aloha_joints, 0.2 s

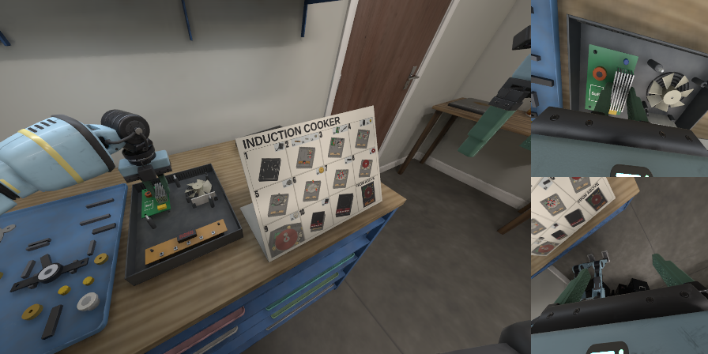R joints 25 128 18 103 130 -93 21, 402 -420 1155, 0 0 -100, 0 -100 0, 110. L joints 117 33 -87 69 -92 92 -125, 630 261 913, 0 1 -100, 34 -94 -1, 25. Torso joints 388. Base. Camera 205 -11 1300, 75 -10 -65, -13 -99 0
[2.038, 0.584, -1.516, 1.196, -1.612, 1.605, -2.181, 0.23, 0.438, 2.237, 0.310, 1.794, 2.269, -1.615, 0.366, 1.00, 0.388, 0.000, 0.000, 0.000]

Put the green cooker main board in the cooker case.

[2.042, 0.584, -1.540, 1.196, -1.602, 1.585, -2.180, 0.00, 0.438, 2.236, 0.309, 1.794, 2.269, -1.615, 0.367, 1.00, 0.388, 0.000, 0.000, 0.000]
